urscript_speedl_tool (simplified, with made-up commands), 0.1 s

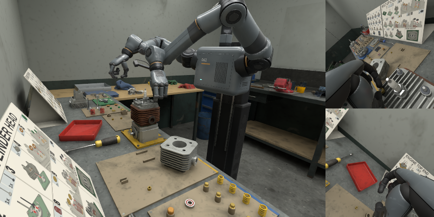R -237 142 988, 0 100 0, -83 0 -56, 9, tips 17 28 107, 26 64 109, 6 43 74, -13 40 67. L -22 201 751, -1 100 0, -31 0 95, 0, tips 15 -35 107, 25 -56 108, 6 -44 69, -13 -41 61. Base. Camera 379, 1 29 96, 100 -4 0

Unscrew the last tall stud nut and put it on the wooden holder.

right: speedl(in_tool([0.000, 0.000, 0.000, 0.00, 0.00, 0.00]), a=5)
right: rq_move(231)
right: set_thumb([0.000, 0.000, 0.000])
right: set_index([0.000, 0.000, 0.000])
right: set_middle([0.000, 0.000, 0.000])
right: set_ring([0.000, 0.000, 0.000])
left: speedl(in_tool([0.007, -0.007, -0.001, -0.01, 0.03, 2.18]), a=5)
left: rq_move(232)
left: set_thumb([0.010, 0.006, 0.002])
left: set_index([0.002, -0.015, 0.001])
left: set_middle([0.000, -0.005, 0.031])
left: set_ring([0.002, 0.003, 0.023])
set_base([0.000, 0.000, 0.00])
